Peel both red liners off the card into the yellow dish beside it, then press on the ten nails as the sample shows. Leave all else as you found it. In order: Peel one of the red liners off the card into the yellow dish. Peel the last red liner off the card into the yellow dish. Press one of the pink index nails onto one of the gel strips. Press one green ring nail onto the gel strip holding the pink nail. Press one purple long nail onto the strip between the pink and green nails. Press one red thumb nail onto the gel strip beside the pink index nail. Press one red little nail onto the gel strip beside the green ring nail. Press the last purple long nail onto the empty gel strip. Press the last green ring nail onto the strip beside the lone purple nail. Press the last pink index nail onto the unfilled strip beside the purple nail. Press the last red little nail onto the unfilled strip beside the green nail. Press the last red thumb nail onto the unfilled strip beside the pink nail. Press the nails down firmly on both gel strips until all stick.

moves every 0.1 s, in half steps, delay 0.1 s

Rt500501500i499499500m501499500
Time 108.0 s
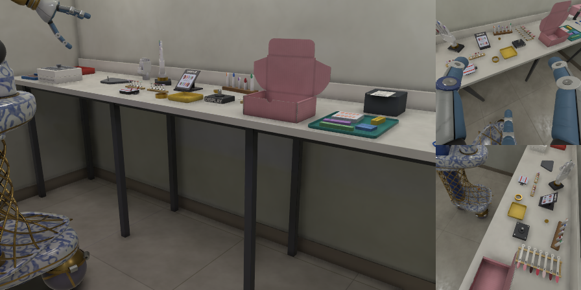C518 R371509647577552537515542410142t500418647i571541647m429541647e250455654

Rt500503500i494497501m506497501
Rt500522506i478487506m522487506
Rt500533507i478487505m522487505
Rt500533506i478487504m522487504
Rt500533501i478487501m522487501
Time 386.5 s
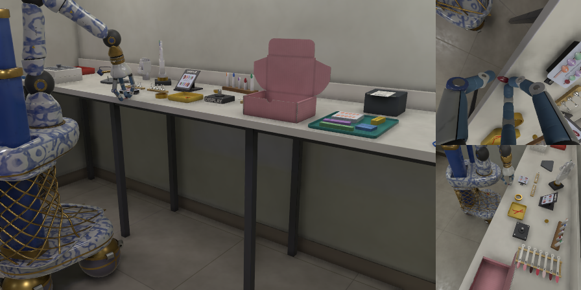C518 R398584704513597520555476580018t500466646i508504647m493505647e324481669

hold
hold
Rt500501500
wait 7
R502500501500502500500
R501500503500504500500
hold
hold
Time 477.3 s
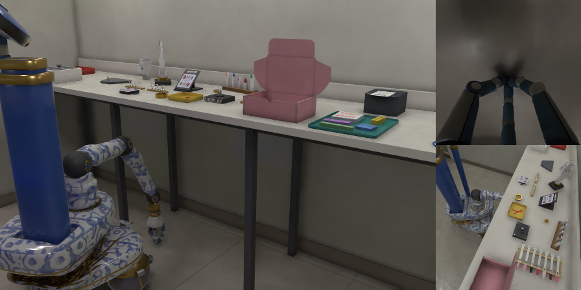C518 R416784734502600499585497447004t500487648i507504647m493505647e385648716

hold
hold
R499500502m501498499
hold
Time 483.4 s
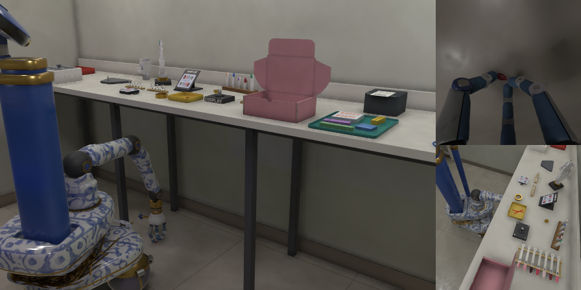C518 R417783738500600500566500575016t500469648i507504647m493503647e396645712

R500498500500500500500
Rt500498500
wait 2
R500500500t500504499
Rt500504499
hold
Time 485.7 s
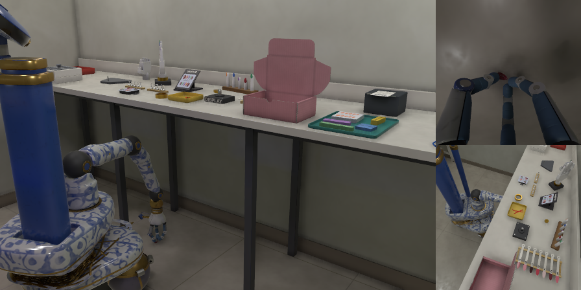C518 R417783738499600498565502576013t500473647i507504647m493503647e396646712

R499502502496494503500
R500502500495494504500
R502502501496496503500
R500502500496496503500
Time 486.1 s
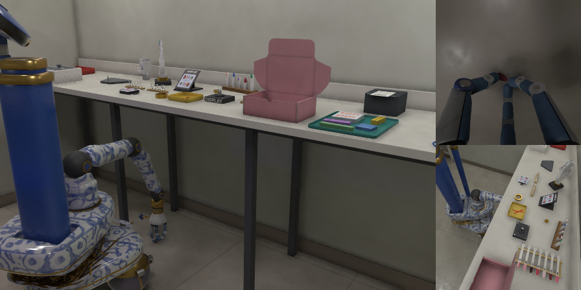C518 R417783738497600495562506578013t500473647i507504647m493503647e396648712

hold
hold
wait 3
R500502500
hold
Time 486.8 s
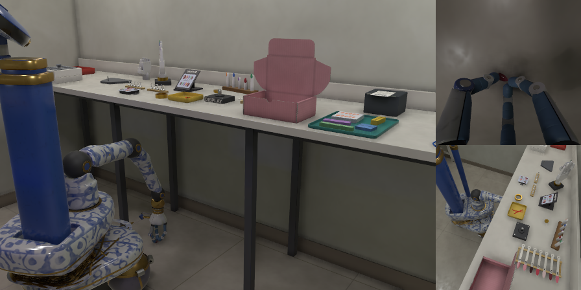C518 R416784738496600494561507579013t500473647i507504647m493503647e396649712

hold
R500500500
R500502500
hold
R499502502
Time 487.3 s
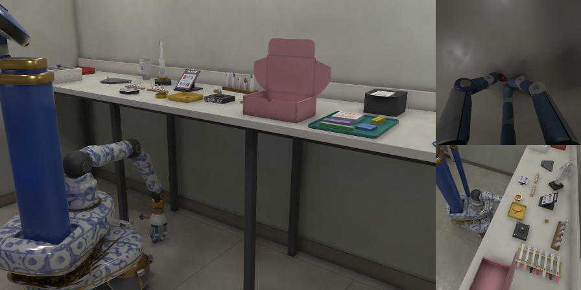C518 R416784738496600494561507579013t500473647i507504647m493503647e396649712

hold
hold
R500500500
hold
hold
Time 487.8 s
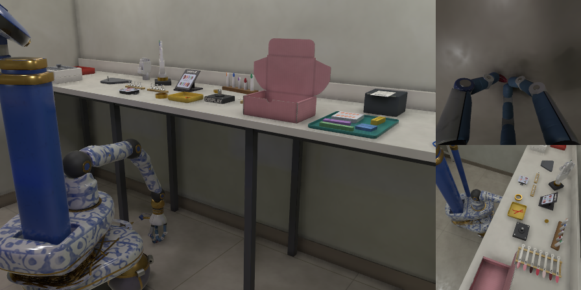C518 R416785738496600494561507579013t500473647i507504647m493503647e396650712

hold
hold
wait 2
R500500500503500499500
hold
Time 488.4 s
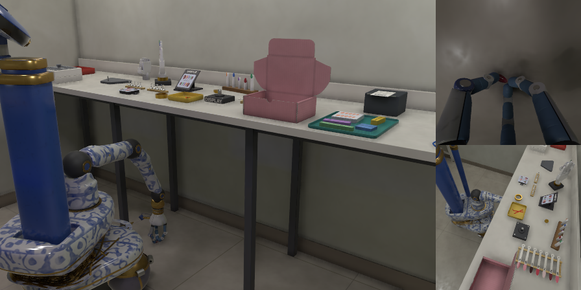C518 R416785738496600495561507579013t500473647i507504647m493503647e396649712

R501500498504500497500
hold
hold
R500500500501500498500t500499500
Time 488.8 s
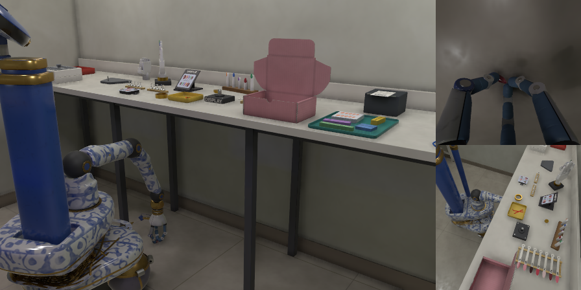C518 R416785738497600497561504579013t500473647i507504647m493503647e396649712

hold
Rt500498500
Rt500499500
hold
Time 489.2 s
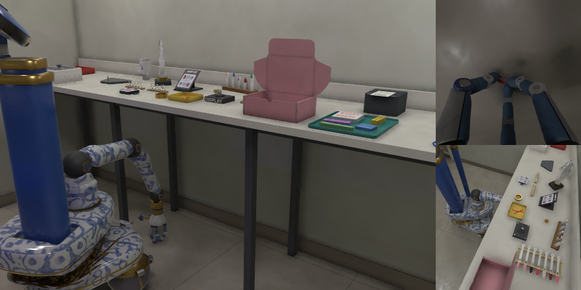C518 R417785738498600497561503579014t500472647i507504647m493503647e396648712

Rt500501500
hold
Rt500502500
hold
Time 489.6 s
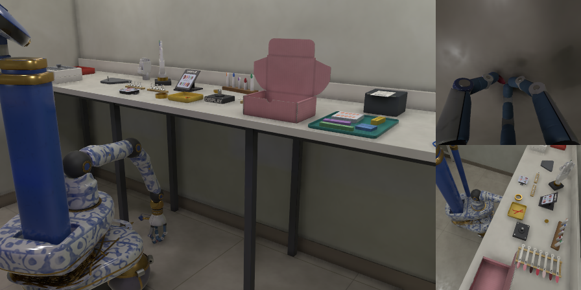C518 R417785738498600497561503579013t500473647i507504647m493503647e396648712

hold
hold
Rt500499500
Rt500498500
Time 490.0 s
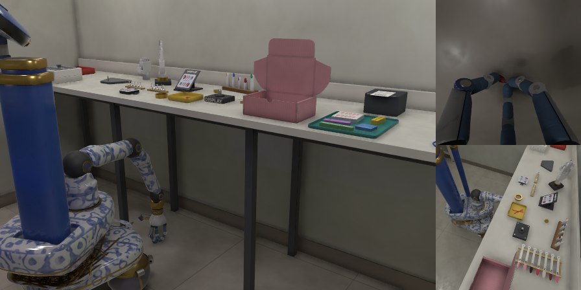C518 R417785738498600497561503579012t500474647i507504647m493503647e396648712

hold
R498500499503500499500
Rt500501500
hold
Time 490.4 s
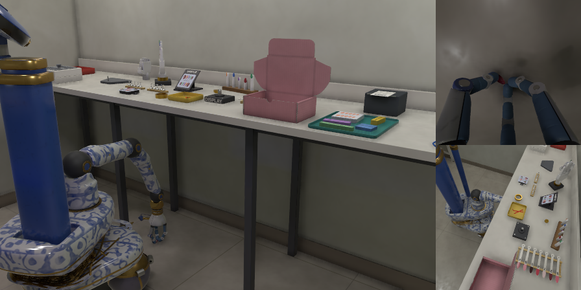C518 R416785738498600498561502579014t500472647i507504647m493503647e396648712

R500500500501500498500
hold
R500500500503500499500
hold
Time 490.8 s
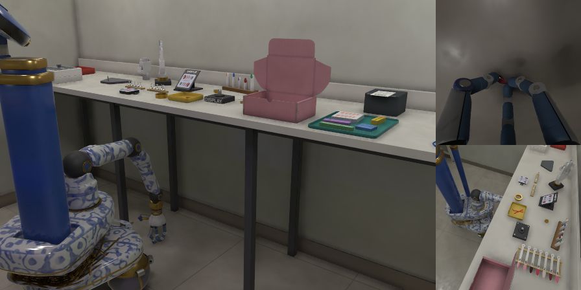C518 R416785738499600499561501579013t500473647i507504647m493503647e396648712

hold
hold
hold
hold
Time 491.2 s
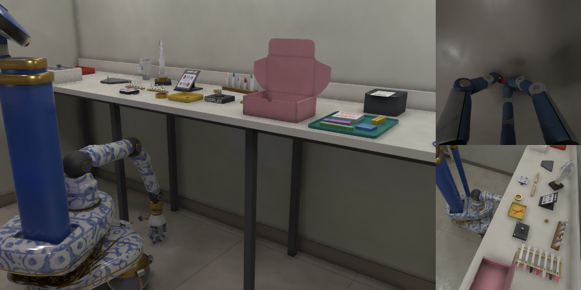C518 R416785738499600500561501579013t500473647i507504647m493503647e396648712

hold
hold
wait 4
Rt500499500
hold
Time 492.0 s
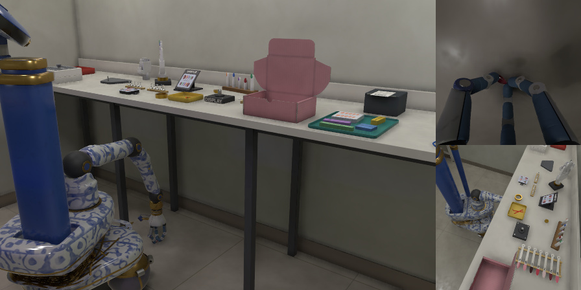C518 R416785738499600500561501579013t500473647i507504647m493503647e396648712

hold
hold
Rt500501500
Rt500502499
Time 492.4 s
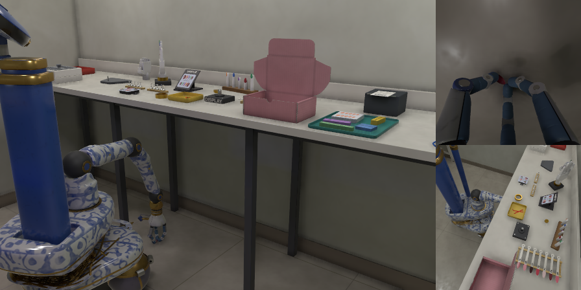C518 R416785738499600500561501579013t500472647i507504647m493503647e396648712

Rt500503500
hold
hold
Rt500502500
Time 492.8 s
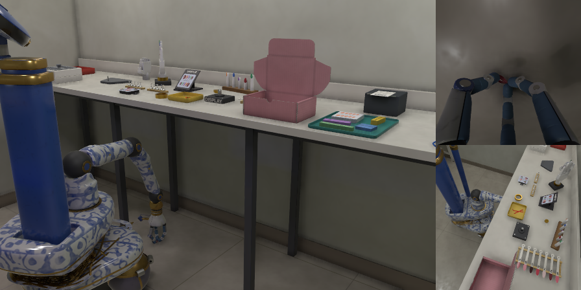C518 R416785738499600500561501579012t500474647i507504647m493503647e396647712

Rt500503499
Rt500503499
Rt500503499
Rt500503500
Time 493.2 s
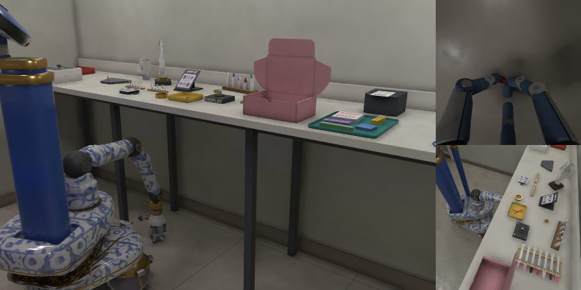C518 R416785738499600500561501579010t500476646i507504647m493503647e396648712

hold
Rt500502500
hold
Rt500499500
Rt500498500
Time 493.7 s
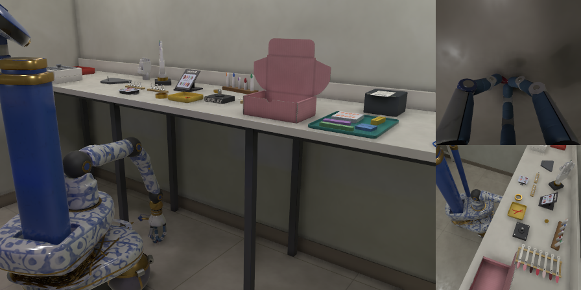C518 R416785738499600500561501579009t500478647i507504647m493503647e396647712

hold
hold
hold
Rt500500499
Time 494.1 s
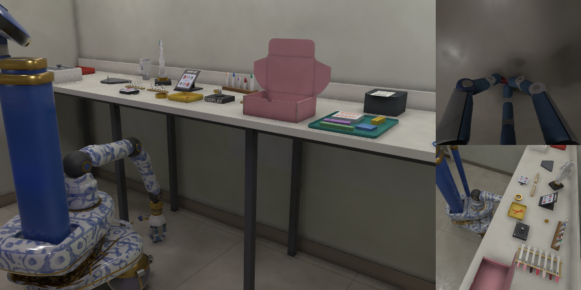C518 R416785738499600500561501579010t500477646i507504647m493503647e396648712

Rt500501500
hold
hold
hold
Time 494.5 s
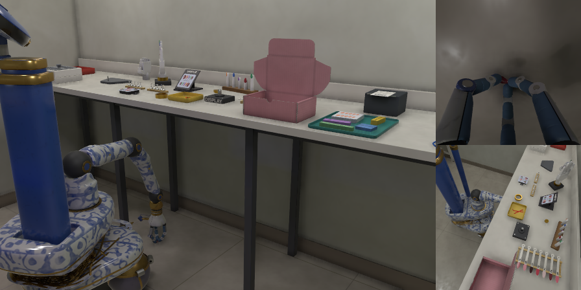C518 R416785738499600500561501579009t500478646i507504647m493503647e396648712

hold
R500500500501500498500
hold
R500502500504500497500
Rt500499501
hold
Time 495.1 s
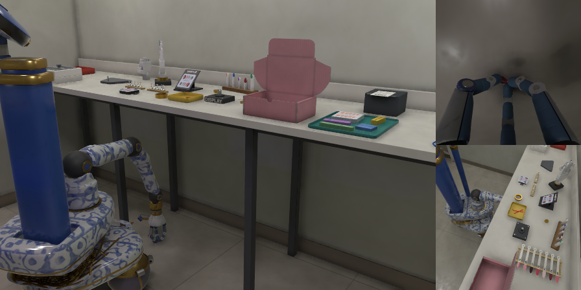C518 R416785738501600501561499579009t500478646i507504647m493503647e396647712

R501502498501500498500
Rt500499500
R498502499
hold
